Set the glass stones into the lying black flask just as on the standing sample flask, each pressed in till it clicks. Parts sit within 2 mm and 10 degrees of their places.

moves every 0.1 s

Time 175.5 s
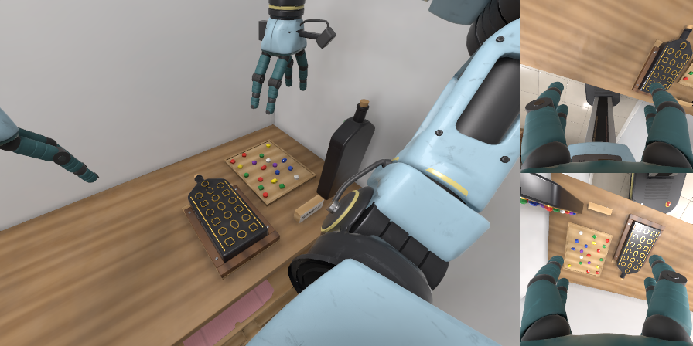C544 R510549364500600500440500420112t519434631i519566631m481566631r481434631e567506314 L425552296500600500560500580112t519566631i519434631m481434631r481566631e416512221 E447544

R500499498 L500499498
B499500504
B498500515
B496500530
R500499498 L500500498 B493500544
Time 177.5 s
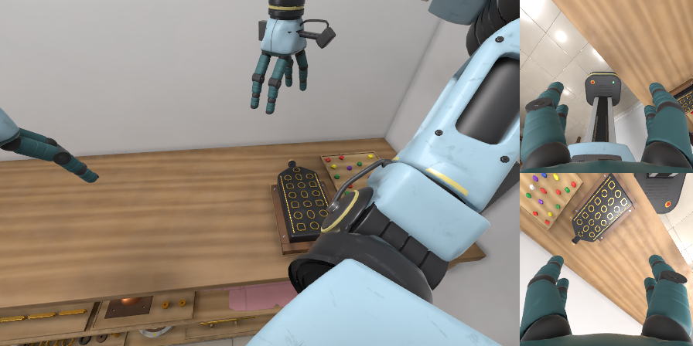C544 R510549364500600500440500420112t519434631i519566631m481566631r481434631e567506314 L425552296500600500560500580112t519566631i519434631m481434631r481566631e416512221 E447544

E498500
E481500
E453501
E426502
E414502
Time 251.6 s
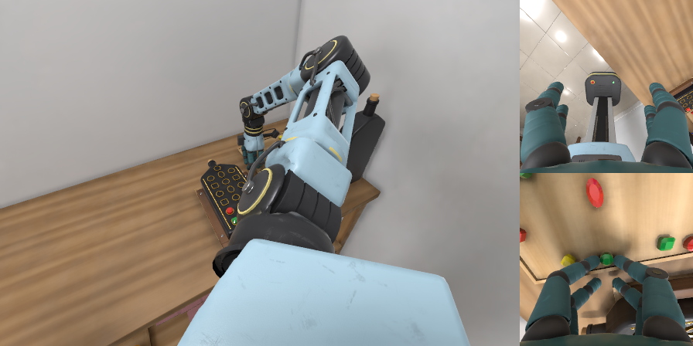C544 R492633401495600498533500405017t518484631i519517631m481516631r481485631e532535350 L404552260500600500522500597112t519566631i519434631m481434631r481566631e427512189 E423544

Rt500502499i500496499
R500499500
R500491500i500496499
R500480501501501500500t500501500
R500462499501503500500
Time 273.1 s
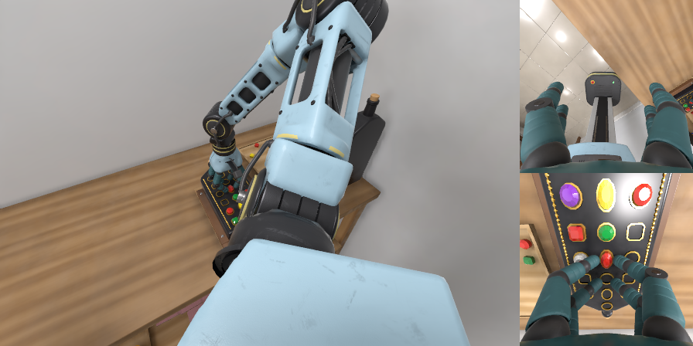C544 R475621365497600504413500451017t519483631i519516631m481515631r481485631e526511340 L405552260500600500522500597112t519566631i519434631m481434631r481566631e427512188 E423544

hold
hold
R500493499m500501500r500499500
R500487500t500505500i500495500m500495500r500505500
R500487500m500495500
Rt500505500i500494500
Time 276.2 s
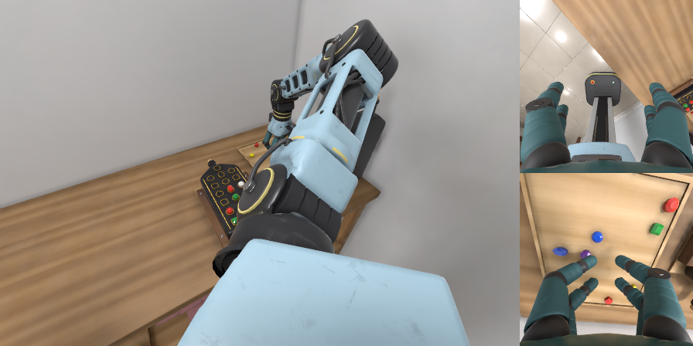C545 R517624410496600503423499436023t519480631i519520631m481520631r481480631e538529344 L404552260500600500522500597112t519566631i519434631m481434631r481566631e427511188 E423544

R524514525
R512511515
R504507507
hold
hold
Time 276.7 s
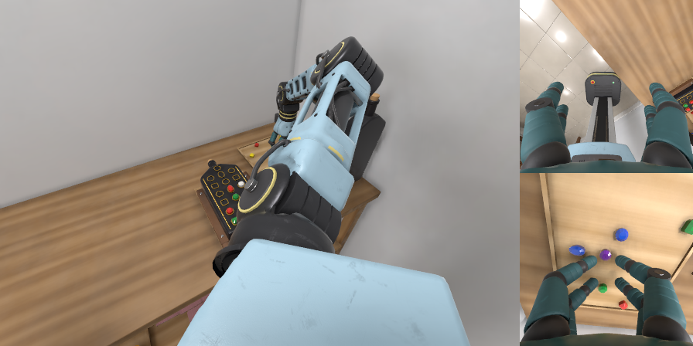C545 R521628416497600504424500435023t519480631i519520631m481520631r481480631e536535348 L404552260500600500522500597112t519566631i519434631m481434631r481566631e427511188 E423544

hold
hold
R500505500
R500511501
R500514501
R500512501
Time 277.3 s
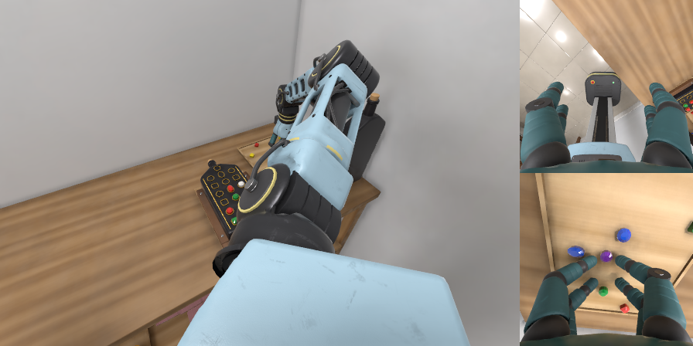C545 R521630416497600504424500435023t519480631i519520631m481520631r481480631e535537349 L404552260500600500522500597112t519566631i519434631m481434631r481566631e427512188 E423544

R500508500
R501505499
hold
hold
hold
Rt500504500i500496500m500495500r500504500
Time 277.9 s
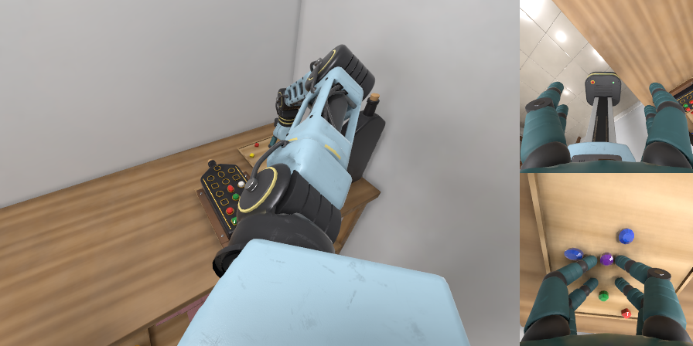C544 R521633417497600504424500435023t519480631i519519631m481520631r481480631e535539349 L404552260500600500522500597112t519566631i519434631m481434631r481566631e427512188 E423544

hold
Rr500504500
Rt500504500i500496500m500496500r500504500
Rt500502500i500497499m500497499r500503499
Ri500496499m500496499r500504499
R500499499t500502499i500495499
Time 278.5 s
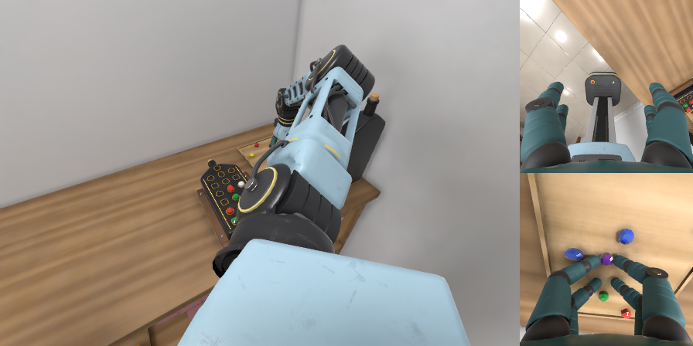C544 R521633417497600504424500435015t519485631i519517631m481514630r481486630e534539350 L404552260500600500522500597112t519566631i519434631m481434631r481566631e427512188 E423544

R499491499m500497499
R497481498500499500500i500496499
R486471488500497501500r500501500e510482491
R474467476500495501500e512475487
R463467465500492500500e512471484
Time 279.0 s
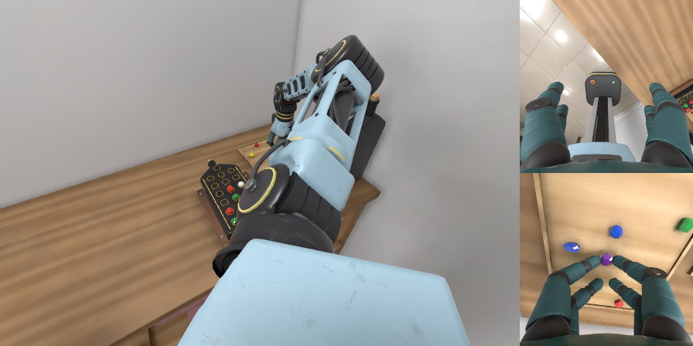C545 R517626414496600504425500433015t519485630i519516631m481511630r481488630e537534347 L404552260500600500522500597112t519566631i519434631m481434631r481566631e427512188 E423544

R456469460500491500500
R453473457500491500500
R451478456499491500500
R450484454499491500500
R449489453499490501500
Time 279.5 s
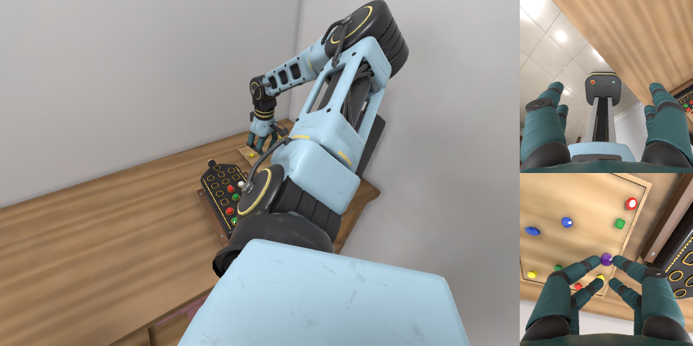C545 R501617400497600504433501426015t519485630i519516631m481511630r481488630e538522341 L404552260500600500522500597112t519566631i519434631m481434631r481566631e427512188 E423544

R449494452499490501500
R448497452499490501500e491494502
R448500452499491501500e489499506
R450502452499491501500e487503509
R456504457499492501500
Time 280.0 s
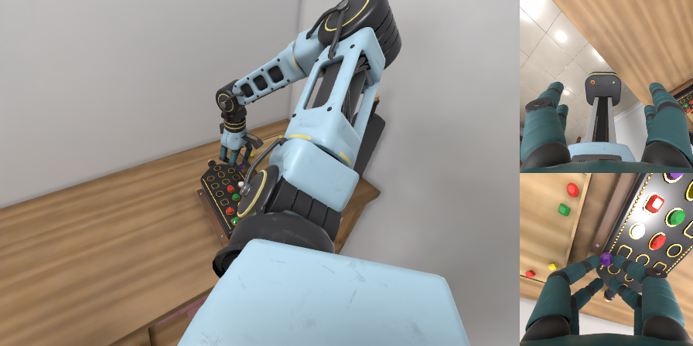C545 R479616381496600504444501417015t519485630i519516631m481511630r481488630e535519342 L404552260500600500522500597112t519566631i519434631m481434631r481566631e427512188 E423544

R465505463500493501500
R476507476
R486507487
R494506495
R498503498
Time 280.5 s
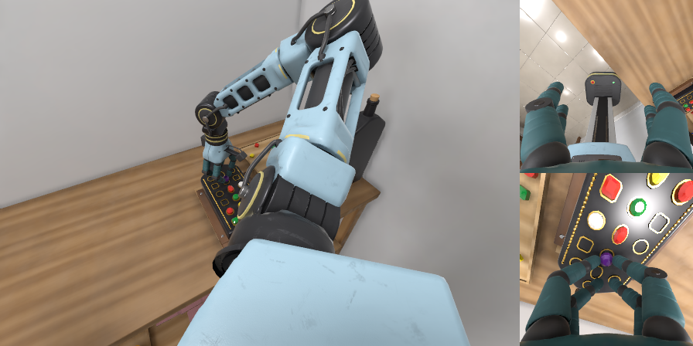C544 R469618372495600503449500414015t519485630i519516631m481511630r481488630e531521345 L405552260500600500522500597112t519566631i519434631m481434631r481566631e427512188 E423544

hold
hold
hold
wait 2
R501501499
R501503499500499500500
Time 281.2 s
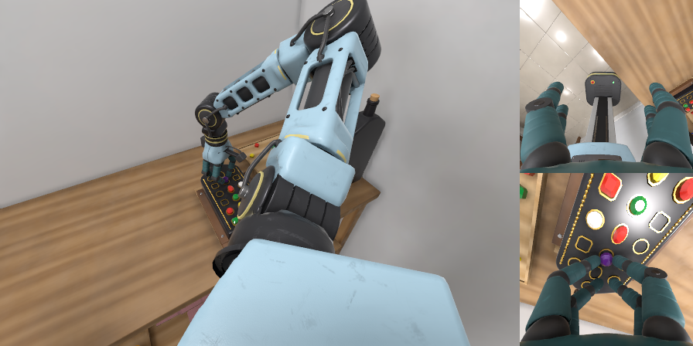C545 R469619371495600503449500414015t519485630i519516631m481511630r481488630e531522345 L405552260500600500522500597112t519566631i519434631m481434631r481566631e427512188 E423544

R501505499
R501506499i500497499
Rt500501500i500499500
Rt500499500i500501500m500501500r500499500
Rt500498500m500502500r500498500
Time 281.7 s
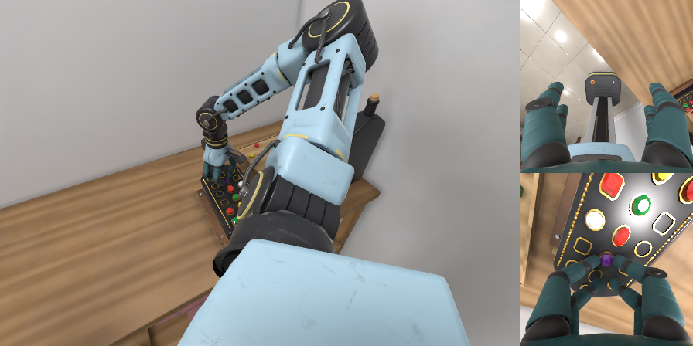C545 R469621371495600503450500413016t519484631i519516631m481511630r481488630e530522346 L405552260500600500522500597112t519566631i519434631m481434631r481566631e427512188 E423544

Ri500501500
Rm500501500r500499500
Rt500501500
Rt500501500m500503500r500498500
Rt500500501m500504501r500497501
R500498499t500499500
R500492499
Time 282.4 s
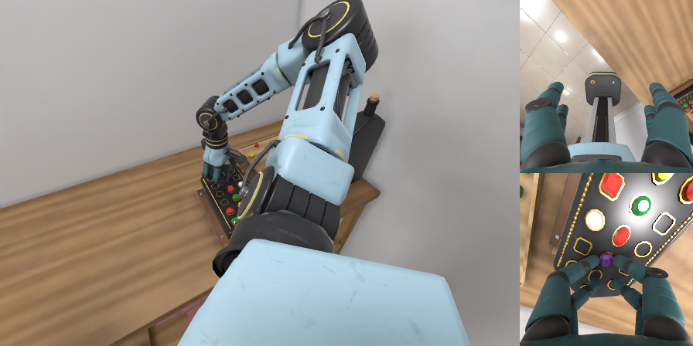C545 R469621371495600503450500413018t519483631i519517631m481515630r481484631e530522346 L405552260500600500522500597112t519566631i519434631m481434631r481566631e427512188 E423544

R500487499t500505500i500495500m500497501r500504500
R501487499t500504500r500504500
Rt500504500r500504500
Rt500505500i500495500m500495500r500504500
Ri500495500m500495500r500504500
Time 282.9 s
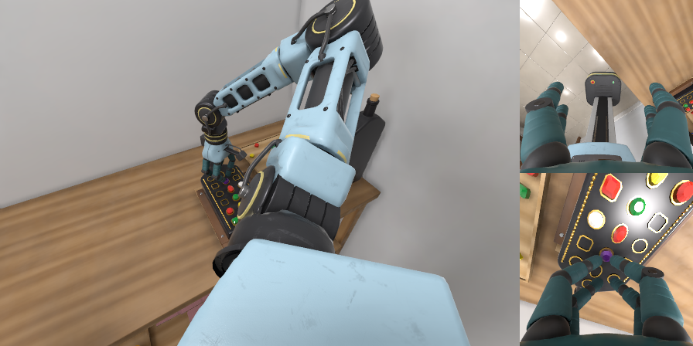C544 R469618372495600503450500413009t519487631i519513631m481513631r481488631e531521345 L405552260500600500522500597112t519566631i519434631m481434631r481566631e427512188 E423544

Rt500504500m500495500r500504500
Rt500505500i500495500m500495500r500504500
Ri500495500m500495500r500504500
R501500499t500504500r500504500
R501505499t500510495i500484492m500484492r500516492
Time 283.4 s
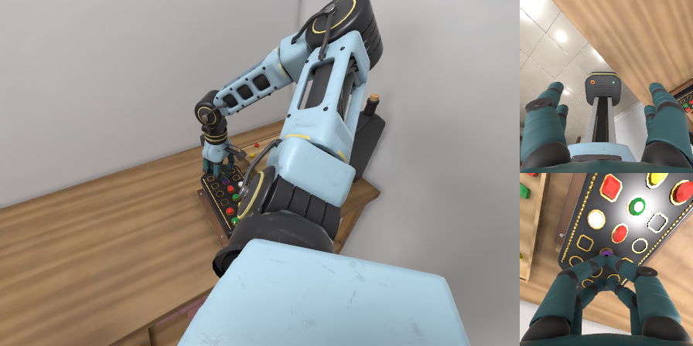C545 R469617372495600503450500413000t519493631i519507632m481507632r481493631e531521344 L405552260500600500522500597112t519566631i519434631m481434631r481566631e427512188 E423544

R500511499t500515492i500477487m500477487r500523488
R500510499t500508496i500487494m500487494r500513494
R501509499t500505498i500491496m500491496r500508497
hold
Rt500506498
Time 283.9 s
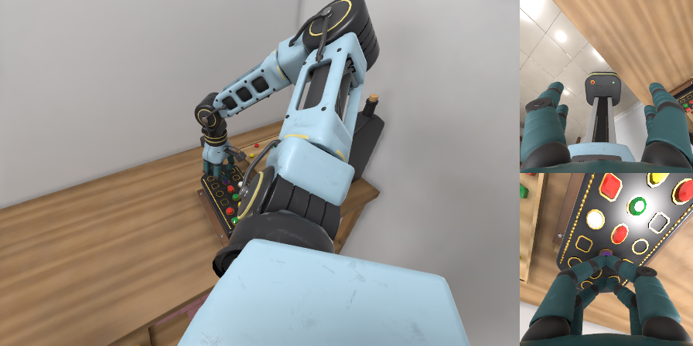C544 R469619372495600503450500414000t519494631i519506631m481505631r481494631e530522346 L404552261500600500522500597112t519566631i519434631m481434631r481566631e427512189 E423544

hold
hold
R506497503t500504499i500493498m500493497r500507497
R514487508500501500500t500497500i500502500m500502499r500499499
R529485518500502500500t500489500i500511500m500511500r500490500
R544487527500504500500t500486501i500512500m500514500r500487500
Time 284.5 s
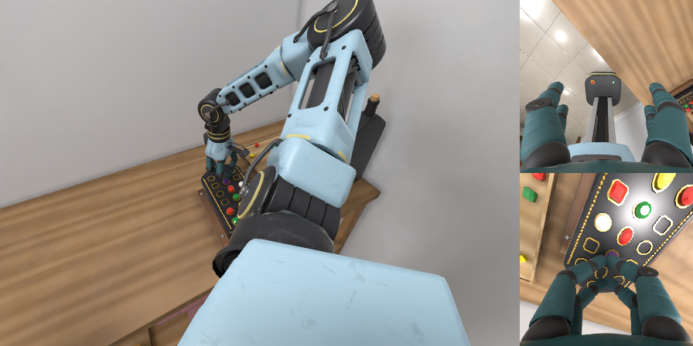C545 R472616374496600503449500414001t519491631i519509631m481508631r481492631e533520343 L405552261500600500522500597112t519566631i519434631m481434631r481566631e427512188 E423544

R553492532500504501500t500489500r500488500
R557497535500505500500t500494500i500507500
R558502536501505500500e519504491
R559506537501505500500
R559511536501504500500
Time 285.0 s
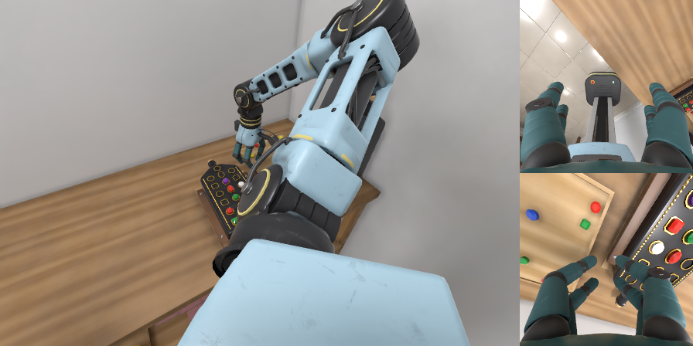C544 R493616388495600503444499417024t519480631i519520631m481520631r481480631e540519339 L404552260500600500522500597112t519566631i519434631m481434631r481566631e427512188 E423544

R559515535501504499500
R558520534501505499500
R555523532501505499500
R549522529501504499500
R540519524501503499500
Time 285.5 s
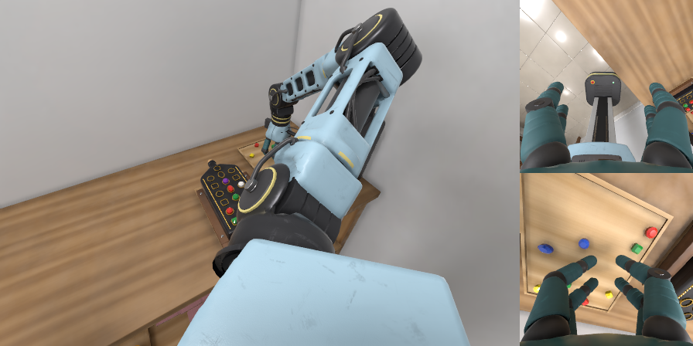C545 R515623401495600503439499421024t519480631i519520631m481520631r481480631e543526340 L404552260500600500522500597112t519566631i519434631m481434631r481566631e427512188 E423544

R526515516
R512512509
R504508504
hold
hold
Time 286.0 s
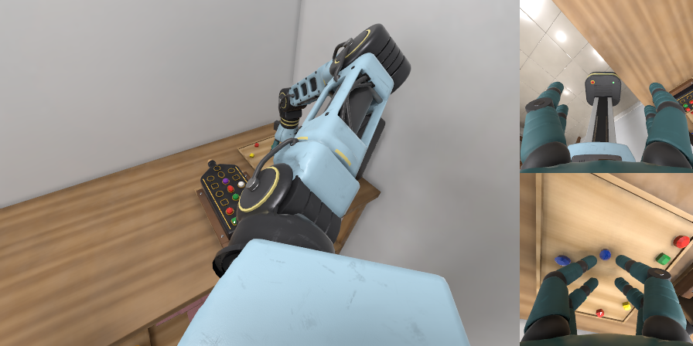C545 R521628405496600503438500422024t519480631i519520631m481520631r481480631e542530342 L404552260500600500522500597112t519566631i519434631m481434631r481566631e427512188 E423544

hold
hold
hold
R500505500500501500500
R500511501
R500513501
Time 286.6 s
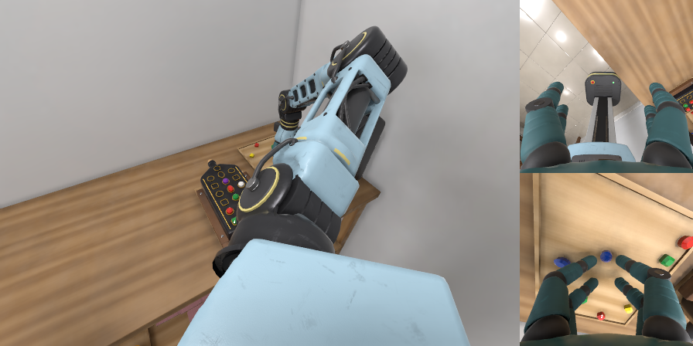C545 R521630406496600503437500422024t519480631i519520631m481520631r481480631e542531343 L404552260500600500522500597112t519566631i519434631m481434631r481566631e427512188 E423544

R499512500500501500500
R500508500
R500505499
R501502499
hold
Rt500505500i500495500m500494500r500505500
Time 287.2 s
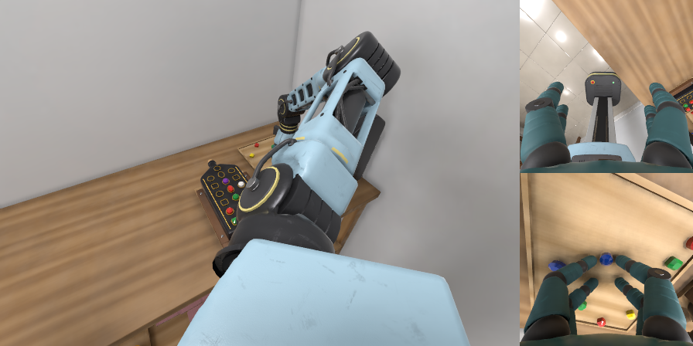C544 R521633406496600503436500423024t519480631i519520631m481520631r481480631e541533345 L404552260500600500522500597112t519566631i519434631m481434631r481566631e427512188 E423544

hold
hold
Rt500501500i500499500m500498500r500501500
Rt500503499i500496499m500495498r500504499
Ri500495499
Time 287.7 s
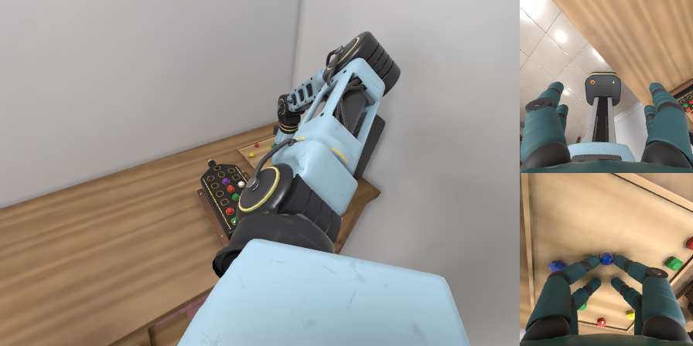C544 R521633406496600503436500423017t519484631i519517631m481515631r481484631e541533345 L404552260500600500522500597112t519566631i519434631m481434631r481566631e427512189 E423544

R500499499
R500490499
R497480497e506492494
R485469487500499500500
R472464476500497501500
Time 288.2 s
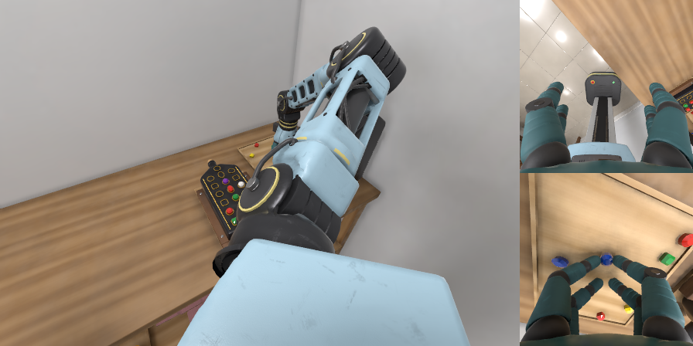C545 R520629405496600503437500423015t519485631i519516631m481510629r481488630e542530343 L404552260500600500522500597112t519566631i519434631m481434631r481566631e427512188 E423544

R461464465500496500500
R454467459500496500500
R450473455500495500500
R448480453499495501500e495480491
R446488452499495501500e492486496
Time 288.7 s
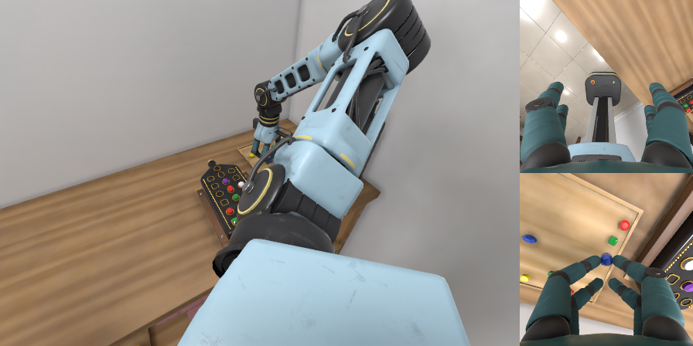C545 R502617391496600504441501419015t519485631i519516631m481510629r481488630e542519337 L404552260500600500522500597112t519566631i519434631m481434631r481566631e427512188 E423544

R445494451499496501500e489490500
R445497451499496501500e486493504
R445499450499496501500
R445500450499495501500
R446502450499495501500
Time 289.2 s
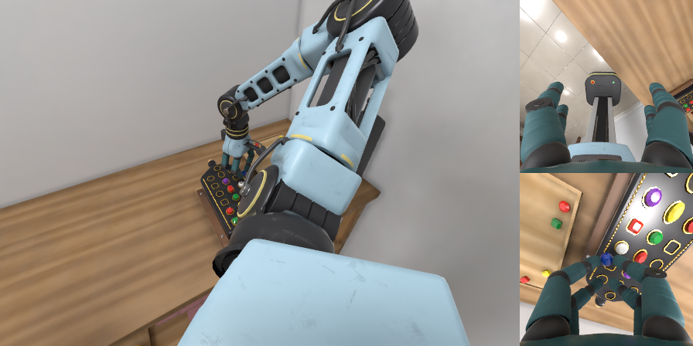C544 R481615372496600504446501416015t519485631i519516631m481510629r481488630e536515338 L404552260500600500522500597112t519566631i519434631m481434631r481566631e427512188 E423544

R453504455499496501500
R461505462500497501500
R474507474
R485508486
R493506494
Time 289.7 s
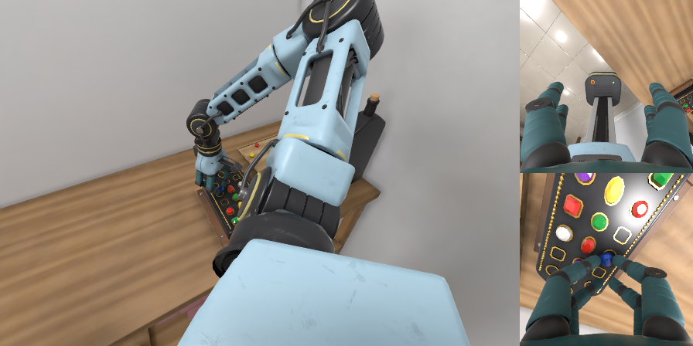C544 R466618359496600503449501414015t519485631i519516631m481510629r481488630e529517343 L405552260500600500522500597112t519566631i519434631m481434631r481566631e427511188 E423544

hold
hold
hold
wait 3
R501501499500499500500
R501503499
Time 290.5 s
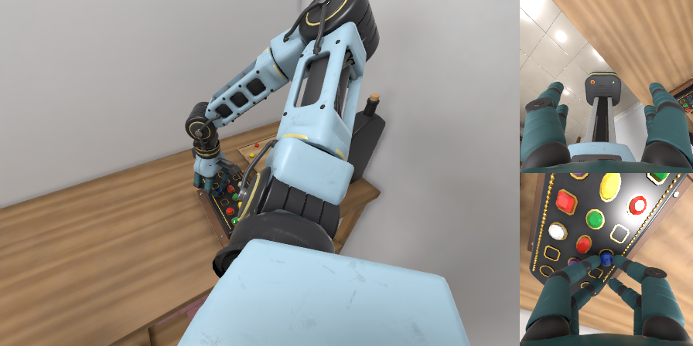C544 R465619359495600503449500414015t519485631i519516631m481510629r481488630e528518344 L405552260500600500522500597112t519566631i519434631m481434631r481566631e427512188 E423544

R501505499
R501505499t500501500i500497499
R501504499i500499500
Rt500499500i500501500m500501500r500499500
Rt500498500i500502500m500502500r500498500
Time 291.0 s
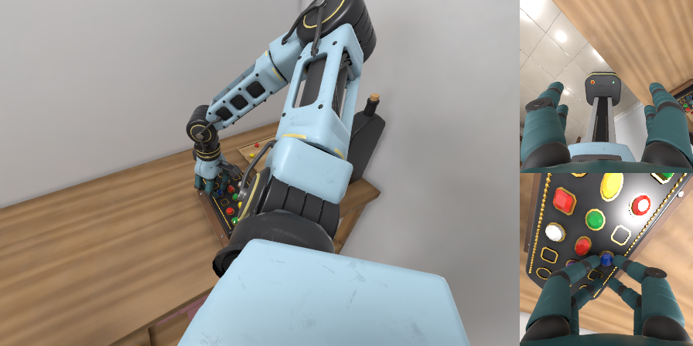C545 R466621359495600503450500413016t519485631i519516631m481510629r481488630e528519345 L405552260500600500522500597112t519566631i519434631m481434631r481566631e427512188 E423544

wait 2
Rm500503501r500498501
Rm500504501r500497501
Rm500504501
Rm500504501
hold
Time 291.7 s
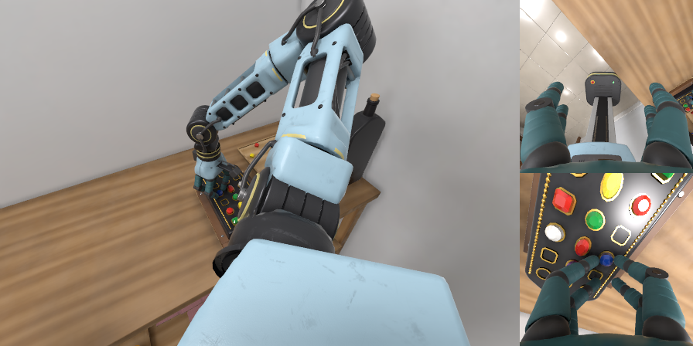C544 R466621359495600503450500413019t519483631i519518631m481516631r481484631e528519345 L405552260500600500522500597112t519566631i519434631m481434631r481566631e427512188 E423544

Rr500499500
hold
R500498499
R500493499
R501487499t500504500i500495500m500495500r500505500
R501487499
Rt500504500i500495500
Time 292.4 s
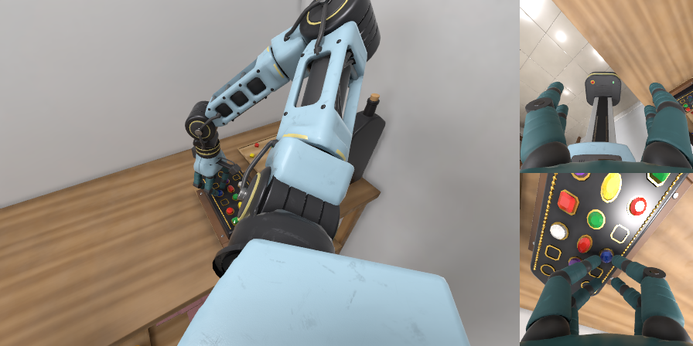C544 R466618359495600503450500414012t519486631i519514631m481514631r481486631e528518344 L405552260500600500522500597112t519566631i519434631m481434631r481566631e427512188 E423544

Rt500505500i500495500m500495500r500505500
Ri500495500m500495500r500505500
Rt500505500i500495500r500505500
Rt500505500i500495500m500495500r500505500
Rt500505500i500495500m500495500r500505500
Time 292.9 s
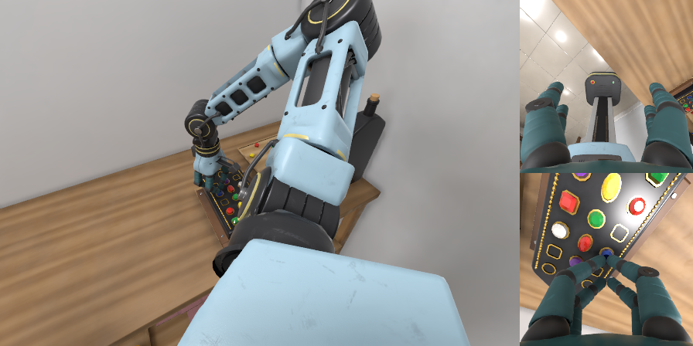C545 R465617359495600503450500414000t519493631i519508631m481508631r481493631e529517343 L405552260500600500522500597112t519566631i519434631m481434631r481566631e427512188 E423544

R501500499t500501500i500498500m500499500r500501500
R501506499t500508496i500487494m500487494r500513494
R501511499t500512494i500481490m500482490r500518490
R501510499t500513494i500479489m500480489r500521489
Rt500507497i500488495m500489495r500512495
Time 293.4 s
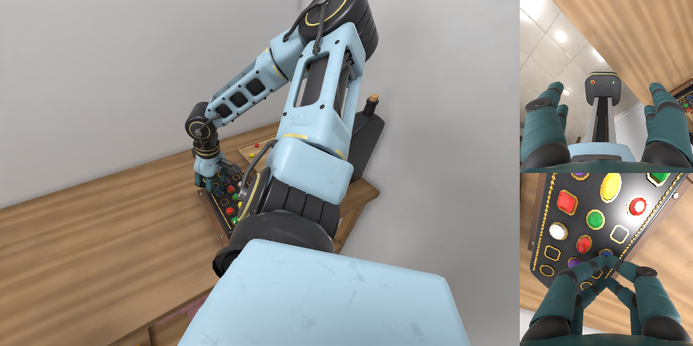C544 R465619360495600503450500414000t519494630i519506631m481506630r481495631e528518345 L404552261500600500522500597112t519566631i519434631m481434631r481566631e427512189 E423544

Rt500505499i500491497m500492497r500508497
R501508500t500505498
hold
hold
R507497504500502501500m500492496
R515487510500505501500t500501499i500497498m500497497r500503497
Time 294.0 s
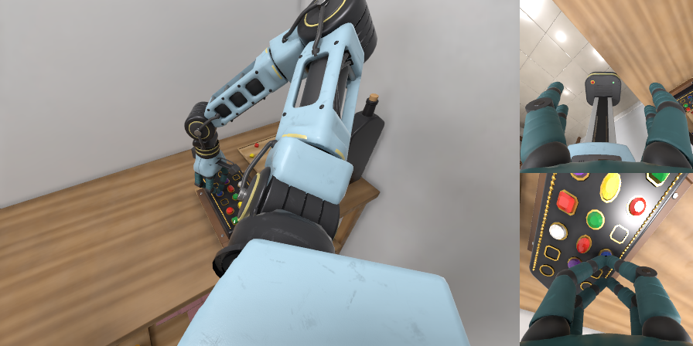C544 R465618360496600503450500414000t519494630i519506631m481506631r481494631e528518345 L404552261500600500522500597112t519566631i519434631m481434631r481566631e427512189 E423544

R530485522500511501500t500493500i500506499m500506499r500493499e520487483
R545487533501517500500t500487501i500511499m500512500r500487500e523487481
R555492538500521500500t500488501i500513501m500512501r500487501
R559496541500523500500i500510501
R559500543500524500500
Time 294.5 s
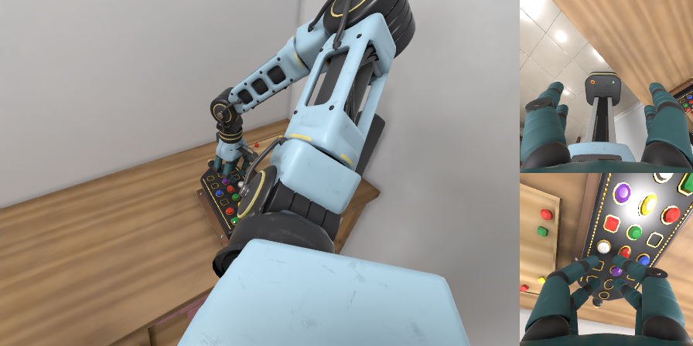C544 R481615371496600503432499426020t519482631i519518631m481517631r481482631e536514337 L405552260500600500522500597112t519566631i519434631m481434631r481566631e427512188 E423544

R559503543501525499500i500502500r500498500
R556512540501525499500
R552521535501525499500
R541529526500523499500
R531532519501519499500
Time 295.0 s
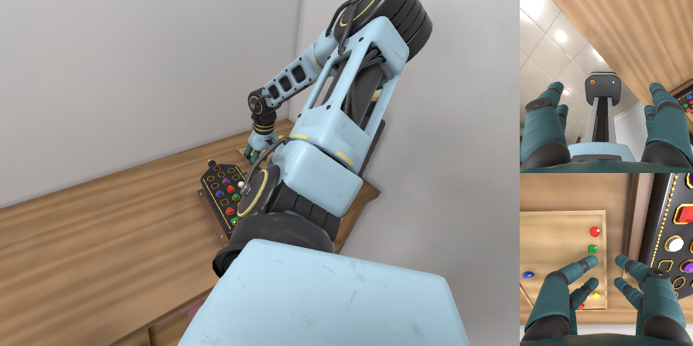C544 R502620386497600504412499453023t519481631i519520631m481519631r481480631e539516337 L404552260500600500522500597112t519566631i519434631m481434631r481566631e427512188 E423544

R518527511501512499500
R509519506
R503511503501503500500
hold
hold
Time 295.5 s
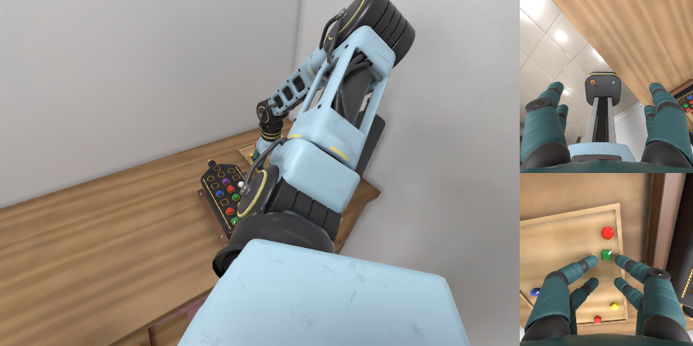C545 R507628390498600505407500462023t519481631i519520631m481519631r481480631e538520340 L404552260500600500522500597112t519566631i519434631m481434631r481566631e427512188 E423544

hold
hold
R500505500e501506503
R500509501
R502510501
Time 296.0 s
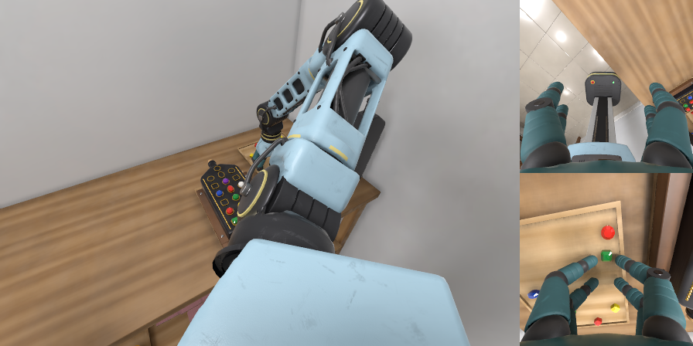C544 R506630390498600505407500463023t519481631i519520631m481519631r481480631e538521341 L404552260500600500522500597112t519566631i519434631m481434631r481566631e427512188 E423544

R504507502500500500500
R507503502
R508501502
hold
hold
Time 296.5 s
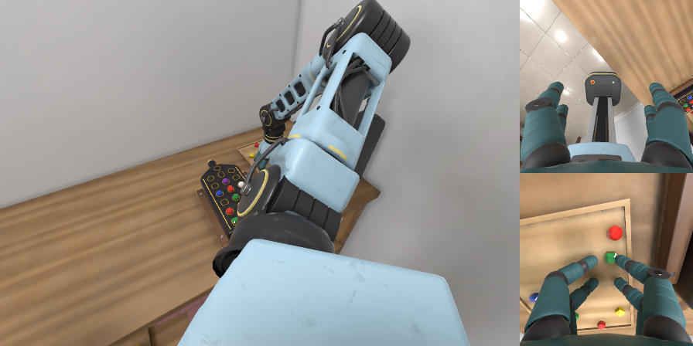C545 R509632391498600505407500463023t519481631i519520631m481519631r481480631e538522342 L404552260500600500522500597112t519566631i519434631m481434631r481566631e427512188 E423544

R502499500
hold
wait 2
R497500498
R495501497500499500500
R494503496
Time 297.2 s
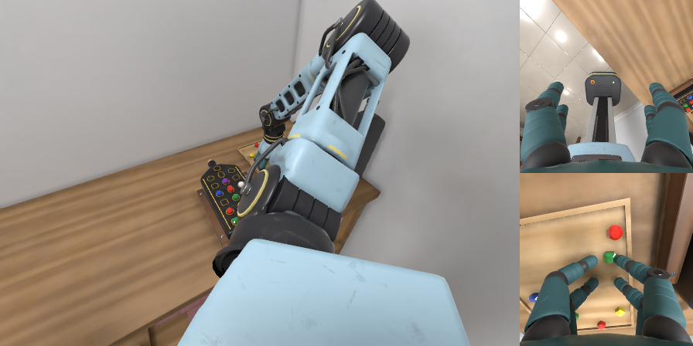C545 R508632391498600505407500463023t519481631i519520631m481519631r481480631e538522342 L404552260500600500522500597112t519566631i519434631m481434631r481566631e427512188 E423544

R496504497
R499504498500499500500
R500503499
hold
hold
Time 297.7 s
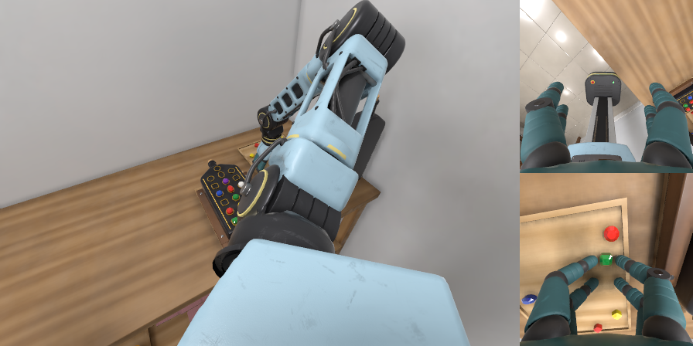C544 R507633391498600505408500461023t519481631i519520631m481519631r481480631e537523343 L404552260500600500522500597112t519566631i519434631m481434631r481566631e427512188 E423544

hold
Rt500505500i500495500m500495500r500506500
hold
Rt500505500i500495500m500495500
Rt500502499i500497499m500496499r500504499
R501499499t500503499i500495498m500495498r500505498
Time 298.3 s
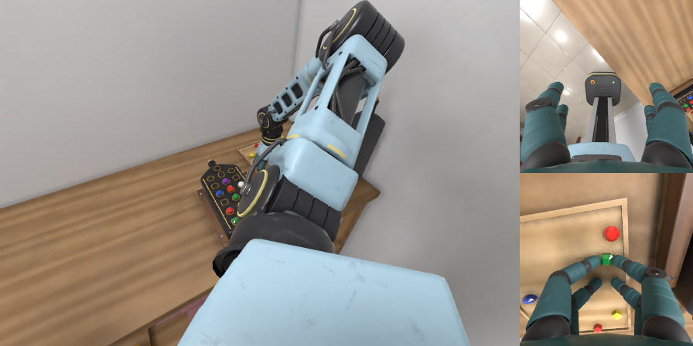C544 R507633391498600505408500461015t519485631i519516631m481514631r481486631e537523343 L404552260500600500522500597112t519566631i519434631m481434631r481566631e427512189 E423544

R500491500t500503499
R499480499
R492463496501499500500
R484453491500497500500
R469454485500495500500e502481486
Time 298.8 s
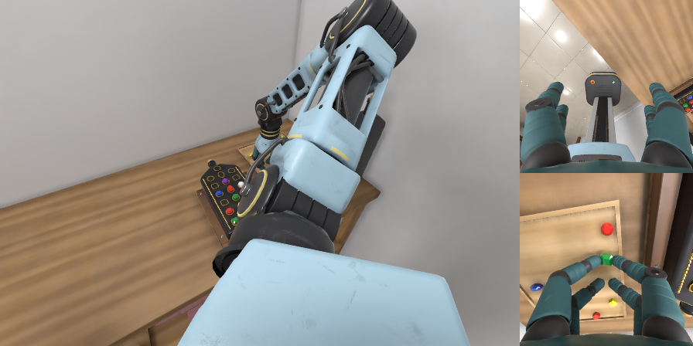C545 R505624390498600505408500461013t519486631i519515630m481510629r481490629e538518339 L404552260500600500522500597112t519566631i519434631m481434631r481566631e427512188 E423544

R457464479500494500500
R447479474500493500500
R443490472500493500500
R448499472499494500500
R457504475499496501500
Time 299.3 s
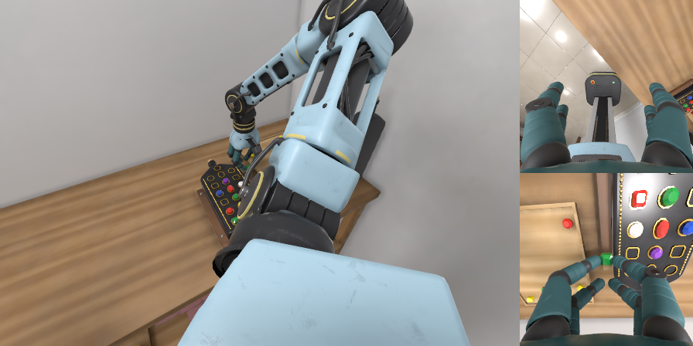C545 R486616381498600505412501453013t519486631i519515630m481510629r481490629e533514339 L404552260500600500522500597112t519566631i519434631m481434631r481566631e427512188 E423544

R472508483
R484508492
R493506497500499501500
hold
R500501499
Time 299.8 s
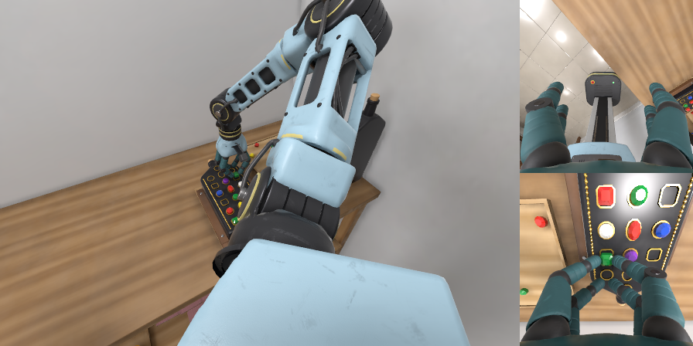C545 R478618378498600505413500451013t519486631i519515630m481510629r481490629e530516342 L405552260500600500522500597112t519566631i519434631m481434631r481566631e427511188 E423544

hold
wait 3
R501502499500499500500
R501504499
R501506499
R501506499i500497499
